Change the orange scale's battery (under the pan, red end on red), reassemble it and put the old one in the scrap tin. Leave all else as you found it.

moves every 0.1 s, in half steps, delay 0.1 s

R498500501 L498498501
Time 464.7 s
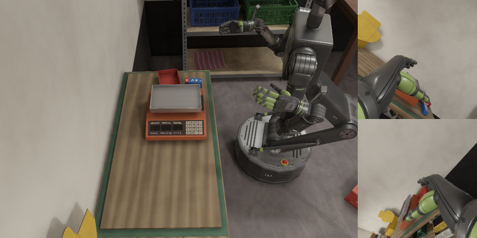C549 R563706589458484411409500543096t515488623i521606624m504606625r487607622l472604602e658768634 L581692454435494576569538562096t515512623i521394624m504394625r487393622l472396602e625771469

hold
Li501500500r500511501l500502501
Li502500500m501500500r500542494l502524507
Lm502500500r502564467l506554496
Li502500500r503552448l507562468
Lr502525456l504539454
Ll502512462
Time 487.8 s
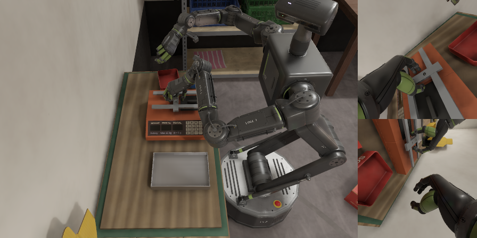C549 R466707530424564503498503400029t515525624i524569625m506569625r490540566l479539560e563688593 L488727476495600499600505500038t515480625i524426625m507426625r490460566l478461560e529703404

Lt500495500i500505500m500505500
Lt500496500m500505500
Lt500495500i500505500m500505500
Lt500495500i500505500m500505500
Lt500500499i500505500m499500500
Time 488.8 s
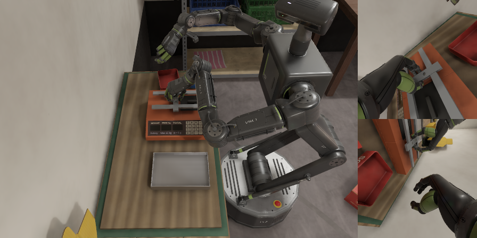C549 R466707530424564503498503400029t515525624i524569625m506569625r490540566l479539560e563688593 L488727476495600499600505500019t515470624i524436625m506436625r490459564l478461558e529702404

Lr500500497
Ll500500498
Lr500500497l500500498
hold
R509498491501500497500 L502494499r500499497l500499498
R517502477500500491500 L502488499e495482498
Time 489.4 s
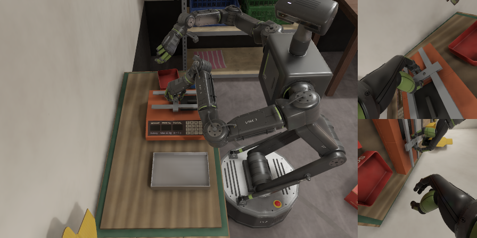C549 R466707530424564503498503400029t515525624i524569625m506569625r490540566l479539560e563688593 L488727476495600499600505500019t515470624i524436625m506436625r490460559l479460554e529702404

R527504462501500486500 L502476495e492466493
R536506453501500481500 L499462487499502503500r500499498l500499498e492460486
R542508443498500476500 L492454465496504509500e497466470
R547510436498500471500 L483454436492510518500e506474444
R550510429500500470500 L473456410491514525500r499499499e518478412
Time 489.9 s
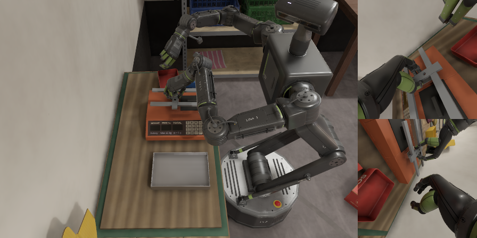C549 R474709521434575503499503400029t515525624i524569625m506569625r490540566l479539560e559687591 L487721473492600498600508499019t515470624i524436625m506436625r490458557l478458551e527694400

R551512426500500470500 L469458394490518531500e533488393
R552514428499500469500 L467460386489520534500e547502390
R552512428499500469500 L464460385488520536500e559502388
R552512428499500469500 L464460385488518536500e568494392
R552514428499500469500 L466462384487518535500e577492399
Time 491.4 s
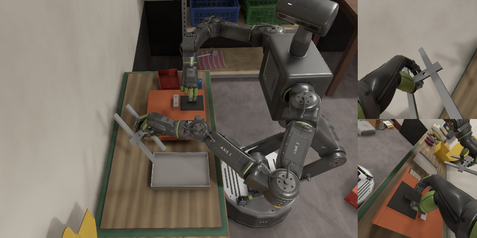C549 R507720476494600500501500400029t515525624i524569625m506569625r490540566l479539560e535689568 L460695399424565492560564452019t515470624i524436625m506436625r490458556l478458551e569688343

hold
hold
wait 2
L502496504
R503498505 L501496506
hold
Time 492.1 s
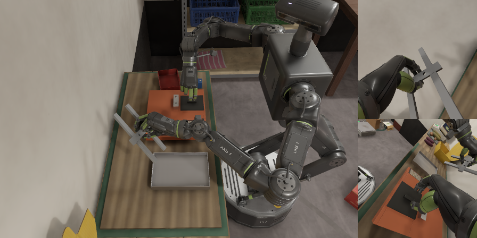C549 R507720476495600500501500400029t515525624i524569625m506569625r490540566l479539560e536689568 L460695400424565492560564452019t515470624i524436625m506436625r490458556l478458551e569688343

R503498505
Lt503480493r500499500
hold
R501500502
R500514500498500501500 L501496502
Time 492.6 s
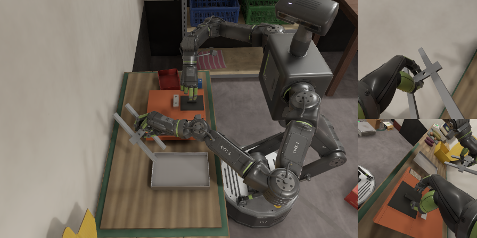C549 R507720476495600500501500400029t515525624i524569625m506569625r490540566l479539560e536689568 L460695400424565492560564452019t516470624i524436625m506436625r490457556l478458551e569688343

R502534499496500502500
R502540499496500502500
R503536501
R503522501
hold
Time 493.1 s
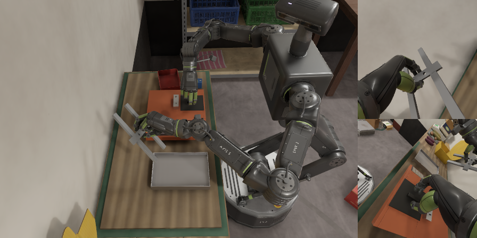C549 R507728476494600498501498400029t515525624i524569625m506569625r490540566l479539560e537693569 L460695400424565492560564452019t516470624i524436625m506436625r490457556l478458551e569688343

hold
Lt501481494i498510497
R502498504
hold
hold
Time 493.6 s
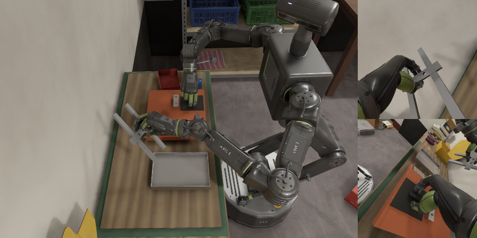C549 R507729476494600498501498400029t515525624i524569625m506569625r490540566l479539560e537694569 L460695400424565492560564452019t516470624i524436625m506436625r490457556l478458551e569688343

hold
Rt500503500i500496500m500495500
hold
R501498502i500496500
Rt500503500i500495500m500495500
Rm500495500
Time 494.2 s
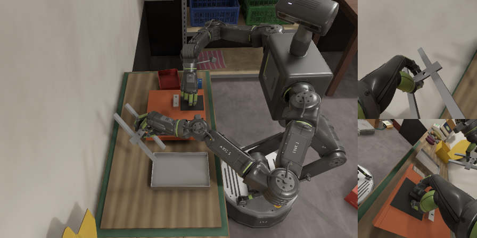C549 R507729476494600498501498400022t515528624i524565625m506564625r490540566l479539560e538694569 L460695400424565492560564452019t516470624i523436625m506436625r490457556l478458551e569688343

Rt500503500i500495500
Rt500503500i500495500m500495500
Rt500503500i500495500m500495500
Rt500503501i500495500m501500500
Rt500503501i500500499m500501500
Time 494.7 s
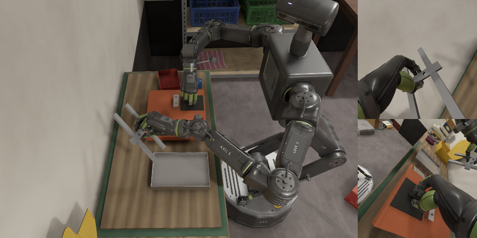C549 R507729476494600498501498400011t515532624i524558626m506558626r490540566l479539560e538694569 L460695400424565492560564452019t516470624i523436625m506436625r490457556l478458551e569688343

R502498504t500504500
Ri500501500
Rt501513496i498491498m500493497r500500499l500500499
Rt503526489i497483495m499485493r500500497l500500497 Lt500480494
Rt505538479i495477489m499479488l501500497
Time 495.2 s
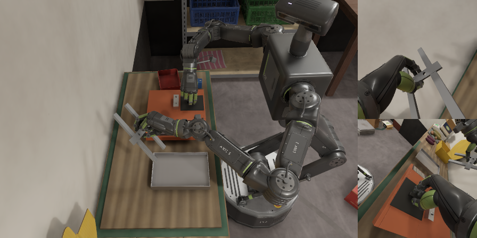C549 R507729476494600498501498400008t515535624i524558626m506558625r490540565l479539559e538694569 L460695400424565492560564452019t516470624i523436625m506436625r490457556l478458551e569688343

Rr500500497
Rt505538479i494478490r500500497l501501497 L504496503
Ri493479490m500481490
Rm500482490r500500497
Rr500501497l500500498
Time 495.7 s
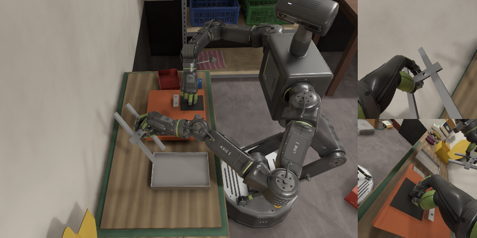C549 R507729476494600498500498400005t515536624i524557626m506557625r490540560l479540555e538694569 L460694400424565492560564452019t515470624i523437625m506436625r490457556l478458551e569688343

hold
Ri496477489r500501497l500500498
R502492504
R504488503
R504482503i494478489m496481489r499501499l500501499
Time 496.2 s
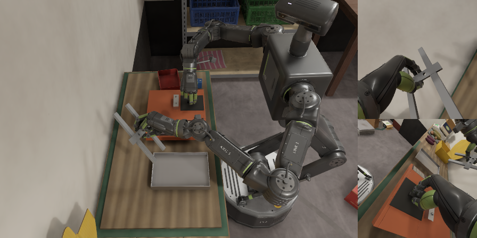C549 R506729476494600498500498400005t516536624i525557626m509557625r490541557l479540552e538694569 L460695400424565492560564452019t515470624i523437625m506436625r490457556l478458551e569688343

R504472503
R504452503
R492450502
R464450501 Lt502480493i499508498
R434456500
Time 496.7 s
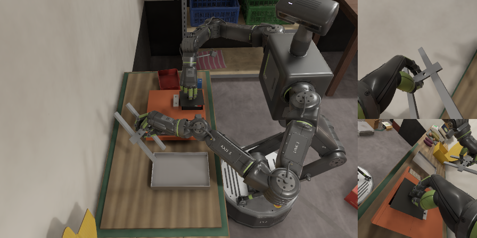C549 R505720476494600498501498400005t516536624i526556625m508557625r490542556l478541551e536691568 L460694400424565492560564452019t515470624i523437625m506436625r490457556l478458551e569688343

R406470499e469478456
R390486499e468484447
R385498502e466490434
R394508501e470494432
R416530501e479508441
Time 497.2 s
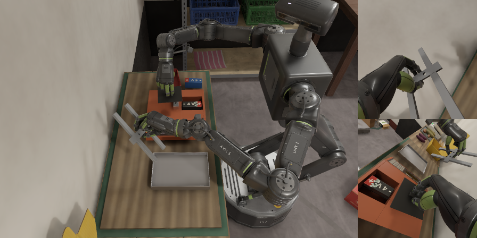C549 R478715476495600498501498400005t516536624i526556625m508557625r490542556l478541551e529686556 L460694400424565492560564452019t515470624i524436625m506436625r490457556l478458551e569688343

R444542501e489514458
R474546503t506538479i493479490r500501499l500501499e496518480
R495540503
R504528503
R504516503
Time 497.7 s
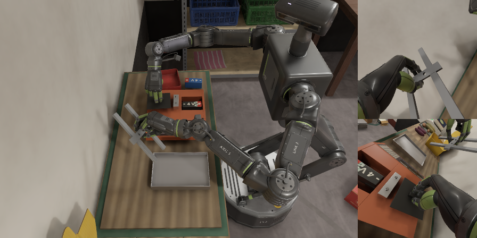C549 R468726476494600498501498400005t516536624i525556625m508557625r490543555l478542551e525689547 L460695400424565492560564452019t515470624i524436625m506436625r490457556l478458551e569688343

hold
hold
hold
Rt504525490i496487495m498488494
R501496502t501504499i499498499m500498499
R501490502t500498500i500502500m500502500
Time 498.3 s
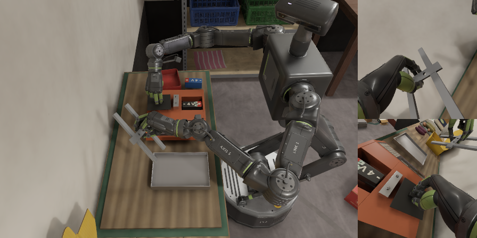C549 R468728476494600498500498400006t516536624i525556626m508557625r490543555l478542551e526690547 L460694400424565492560564452019t515470624i524436625m506436625r490457556l478458551e569688343

R504484503t500497500i500504500m500504500
R504472503t500493500i500508500m500507500r500499502l500499501
R508462502498500501500t499484499i500517499m500517499r500497503
R533462502t499487500i499514500m499513500r500499505l501498505
R561472503497500499500t499492500i499508500m499508500r500499504l501499503
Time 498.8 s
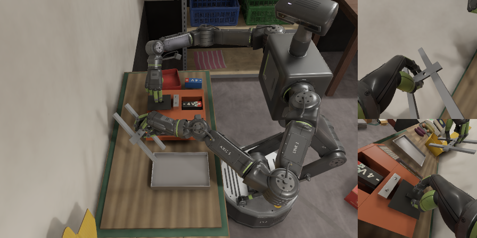C549 R468722476494600498500498400023t516527624i525565625m508566625r490542557l478541551e525688547 L460695400424565492560564452019t515470624i524436625m506436625r490457556l478458551e569688343

R586484503r500500507l501499506e526506559
R600494504496500497500e530508563
R608498505495500498500t500501500l501499504e535510563
R604502502r500500502l500500502e532508553
R594508501496500497500
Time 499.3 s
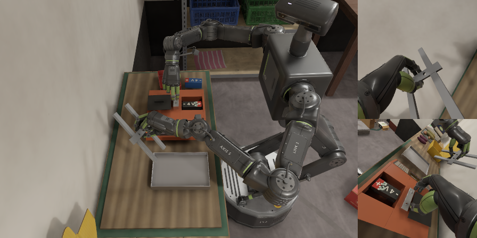C549 R490719476494600495500495400039t515519624i524573625m507574625r490541565l479539558e532689563 L460694400424565492560564452019t515470624i524436625m506436625r490457556l478458551e569688343

R579514502l500500501
R549522503497500499500
R522532502
R505522502
R503508501
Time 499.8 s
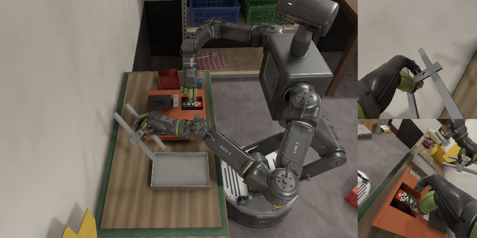C549 R507724476494600493500493400038t515520624i524573625m507574625r490540566l478539560e538693570 L460694400424565492560564452019t515470624i524436625m506436625r490457556l478458551e569688343

hold
hold
hold
hold
R503520501498500501500
R503540501
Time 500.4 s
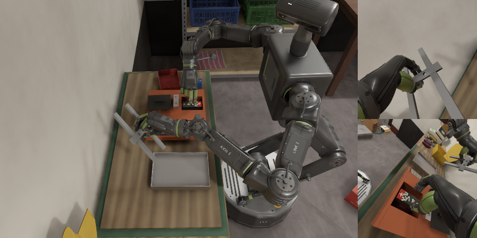C549 R507725476495600493500493400038t515520624i524573625m507574625r490540566l478539560e539694571 L460694400424565492560564452019t515470624i524436625m506436625r490457556l478458551e569688343

R503546501
R501538502498500501500
R503522501
hold
hold
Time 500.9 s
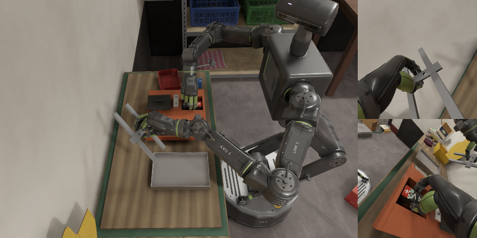C549 R507735476494599491500491400038t515520624i524573625m507573625r490540566l478539560e540699571 L460694400424565492560564452019t515470624i524436625m506436625r490457556l478458551e569688343

hold
Rm499502501
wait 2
R501500502t500505500i499495500m500495500
R500502500
Rt500505500i500494500m501494500
R501500502t501507499i500496499m500497499
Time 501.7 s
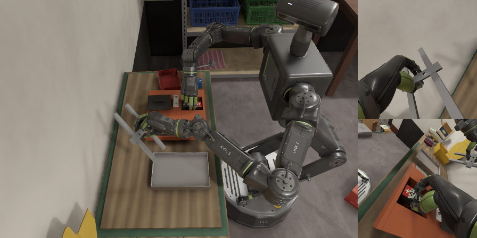C549 R507735476494599491500491400033t515522625i524570626m506570626r490540566l478539560e540699571 L460695400424565492560564452019t515470624i524436625m506436625r490457556l478458551e569688343

Rt502524493i499490497m500490496r500500498l501500498
Rt504538485i498483494m499483492r500500497
Rt504541482i497480493m499481491l501500497
Ri497479493m499480491r500500497l501500497
Rr500500497
Rl501500498
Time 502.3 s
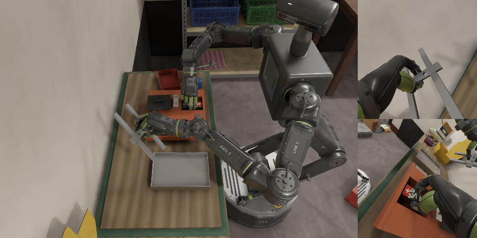C549 R507736476494599492500492400029t515525624i523569625m506570625r490540563l479539557e540699571 L460694400424565492560564452019t515470624i524436625m506436625r490457556l478458551e569688343

R501498502r500500497l500500498
R501494502
R501490502r500501497l500500498
R501484502
R501474502
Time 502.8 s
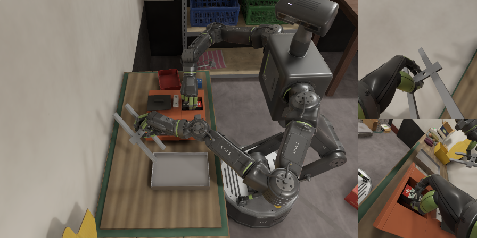C549 R507735476495600492500492400029t515525624i523569625m507569625r490541559l479539553e540699571 L460695400424565492560564452019t515470624i524436625m506436625r490457556l478458551e569688343

R501458502r500501498l500501499
R503444501
R503428501e488464495
R499416503500502500500r499501499l500501499e486454496
R477408517500516500500
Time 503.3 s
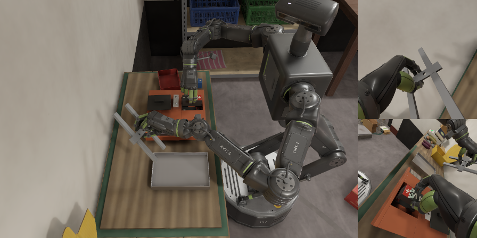C549 R507722476494599491500491400029t515525624i523569625m506569625r490542557l478540552e539694571 L460694400424565492560564452019t515470624i524436625m506436625r490457556l478458551e569688343

R457418535502534499500 Lt501481494i499509497m499509497
R439448552500548500500
R428482560500558500500
R423504563500562500500
R421508564500562500500
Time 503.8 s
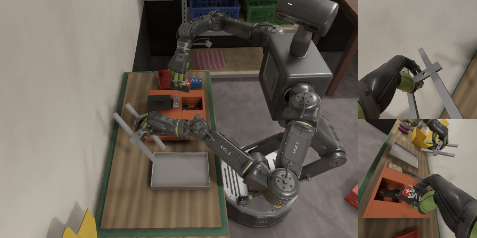C549 R492709487492600494462492408029t515525624i523569625m506569625r490542556l478541551e540685575 L460694400424565492560564452019t515470624i524436625m506436625r490457556l478458551e569688343

R423512563502560499500
R422512561503560501500
R422512561503562501500
R422512561501562502500e490492490
R423514563501562502500
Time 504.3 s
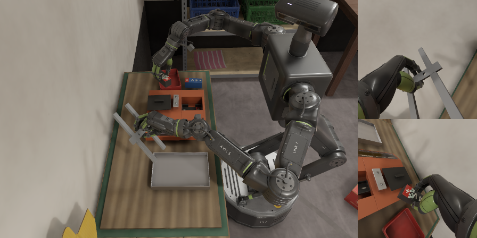C549 R470713504492600500418493443029t515525624i523569625m506569625r490542556l478541551e542684576 L460694400424565492560564452019t515470624i524436625m506436625r490457556l478458551e569688343

R423514563503560501500
R424522560503560501500
R426536557503558501500
R447556541503542501500
R471568523503524501500
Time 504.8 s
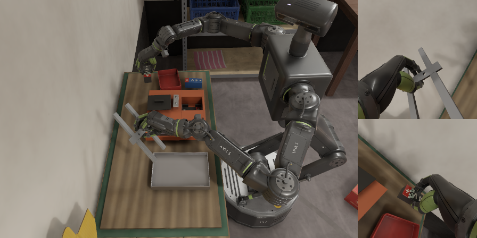C549 R450721520493600504400494493029t515525624i523569625m506569625r490542556l478541551e537684570 L460694400424565492560564452019t515470624i524436625m506436625r490457556l478458551e569688343

R491564509
R499548503e499518494
R503526501e501508497
Re498502496
R504498500500500500500
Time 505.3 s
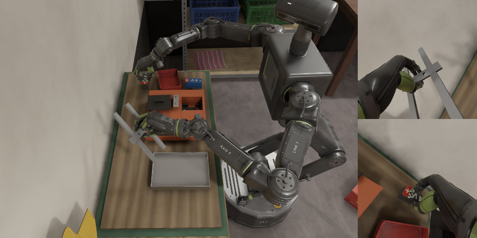C549 R447734522493600506400494499029t515525624i523569625m506569625r490542556l478541551e536690568 L460694401424565492560564452019t515470624i524436625m506436625r490457556l478458551e569688343

hold
hold
hold
R502514499504502498500
R501532497507504496500
R501536497
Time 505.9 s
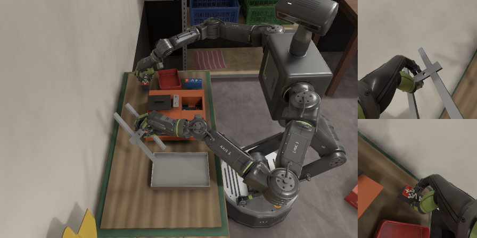C549 R447737522495600507400495500029t515525624i523569625m506569625r490542556l478541551e536690568 L460694401424565492560564452019t515470624i524436625m506436625r490457556l478458551e569688343

R500526500
R503514501
R504502500500500500500
hold
hold
hold
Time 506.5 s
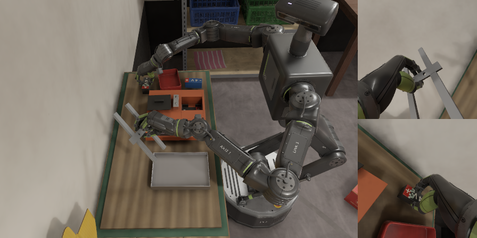C549 R447741522495599509400495501029t515525624i523569625m506569625r490542556l478541551e535693566 L460694400424565492560564452019t515470624i524436625m506436625r490457556l478458551e569688343

hold
Rt502522494i499489498m499489497
R502498499t500499500i500499500m500499500
R502494499t500498500i500502500m500502500
R503486501t500496500i500504500m500504500
R503468501t500491499i500510500m500510500r500499502l500500502
R501448502r501497503l501498503
R501430502t500495500i500504500m500504500r500499506l501498505e493464499
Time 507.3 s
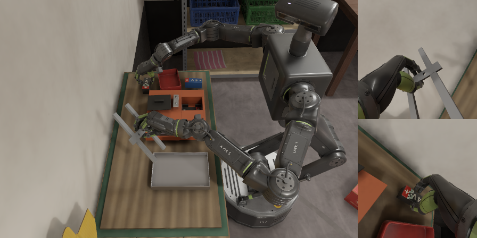C549 R447739522496600509400496501040t515519624i523574625m506574625r490542557l478541552e535692566 L460695400424565492560564452019t515470624i524436625m506436625r490457556l478458551e569688343

R501414502t500500501r500499504l500499503
R503402501r500500503l500500502
R503398501m500499500r500500502l500500502
R503410501r500500502l501499503
R501430502r500500502
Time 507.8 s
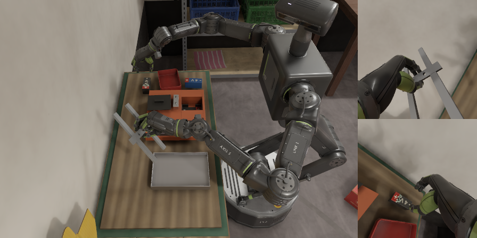C549 R447716522496599509400495501048t515515625i523578625m506578625r490540562l478539556e534682566 L460694400424565492560564452019t515470624i524436625m506436625r490457556l478458551e569688343

R501462502r500500502l501500502
R501486502r500500502
hold
hold
hold
B499504498
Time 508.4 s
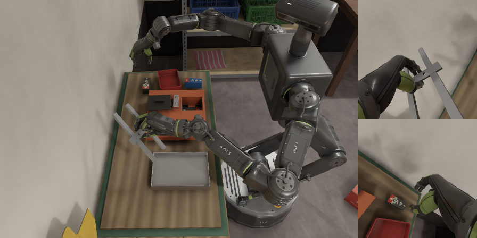C549 R447707522496600509400496501048t515515625i523578625m506578625r490540566l479539559e533678565 L460695400424565492560564452019t515470624i524436625m506436625r490457556l478458551e569688343

B496513494
B494523490
L504498491501500502500 B492531487
B489539483
L503498496 B487547480
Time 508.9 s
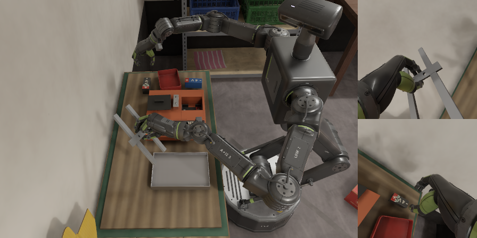C549 R451707518496600509400496504048t515515625i523578625m506578625r490540566l479539559e538678558 L460694397424564494558564450019t515470624i524436625m506436625r490457556l478458551e568688336

B486553477
B486557475
B485560473
B484563472
B483564472
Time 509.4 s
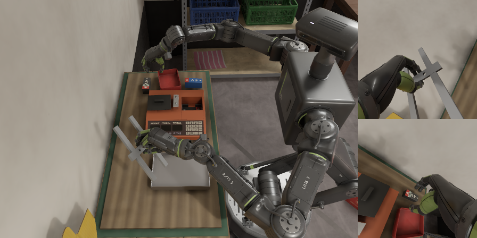C549 R464707503497600509401496512048t515515625i523578625m506578625r490540566l479539559e554678536 L463694381423564501553565445019t515470624i524436625m506436625r490457556l478458551e564688312

R504496498 B484564472
B484562473
B485559474
B486555476
B487549478
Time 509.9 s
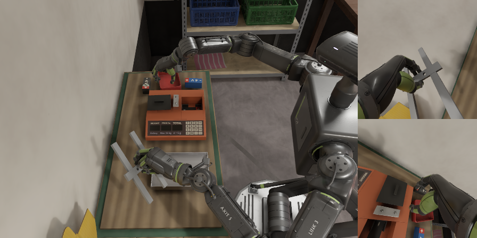C549 R477707484498599510403496523048t515515625i523578625m506578625r490540566l479539559e570678508 L463694363424564509548565440019t515470624i524436625m506436625r490457556l478458551e557688284

B489542482
B491534485
B493526489
B495517492
hold
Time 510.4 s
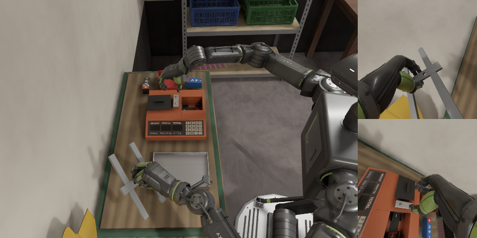C549 R484707472498599510404496529048t515515625i523578625m506578625r490540566l479539559e578678490 L462695352425564514544565437019t515470624i524436625m506436625r490457556l478458551e551688267

hold
hold
hold
hold
hold
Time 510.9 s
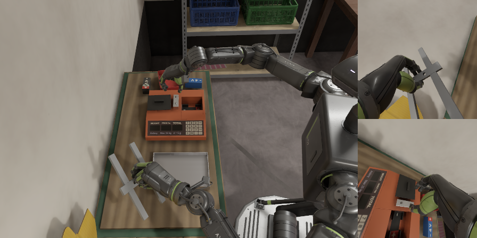C549 R485707472499600510405496530048t515515625i523578625m506578625r490540566l479539559e579678488 L462694352425564514543564437019t515470624i524436625m506436625r490457556l478458551e551688266

hold
hold
hold
R512506521500514500500
R523516542501530502500
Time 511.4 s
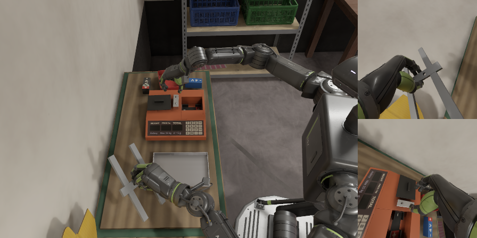C549 R485707471498599510405496529048t515515625i523578625m506578625r490540566l479539559e579678488 L462694351425564514543565437019t515470624i524436625m506436625r490457556l478458551e551688265

R532526562501546502500
R537532576499554503500
R540536585499560503500
R542538589501564502500
R545538590501566502500e508508507
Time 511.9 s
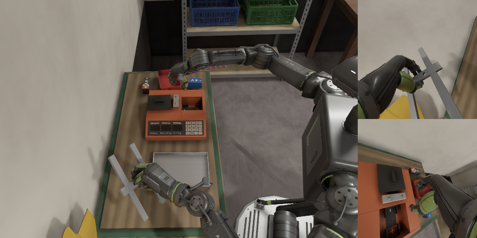C549 R492714488501600510425494566048t515515625i523578625m506578625r490540566l479539559e584681492 L463694351425564514543565437019t515470624i524436625m506436625r490457556l478458551e551688265

R545538590501566502500
R544536592501566502500
R542536589501564502500
R540534581501558502500
R535530572501552502500
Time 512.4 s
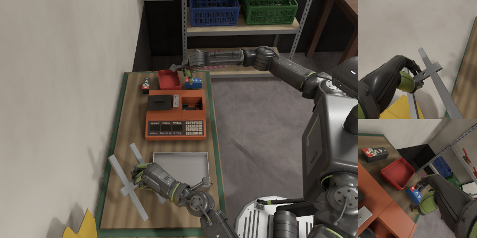C549 R504725512504600507476494597048t515515625i523578625m506578625r490540566l479539559e585685493 L463694351425564514543565437019t515470624i524436625m506436625r490457556l478458551e551688265

R529524557501542502500
R520516541503532501500
R513506523
R506500506500506500500
hold
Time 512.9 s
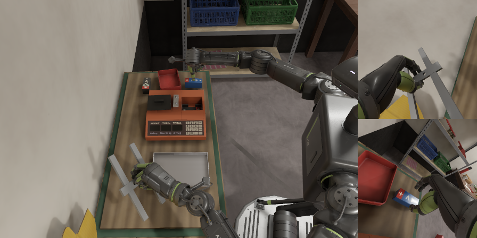C549 R510731526506600506510493599048t515515625i523578625m506578625r490540566l479539559e582687491 L462694352425564514543564437019t515470624i524436625m506436625r490457556l478458551e551688265

hold
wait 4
R501498497
hold
hold
hold
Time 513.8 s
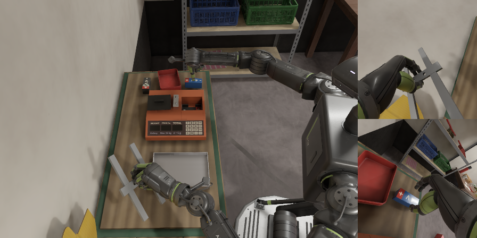C549 R510731526506600506511493599048t515515625i523578625m506578625r490540566l479539559e582687490 L462694351425564514543564437019t515470624i524436625m506436625r490457556l478458551e551688265

R499518503503498501500
R496540502503496501500
R498546501e499516494
R500536500500498500500e497508495
R503520501
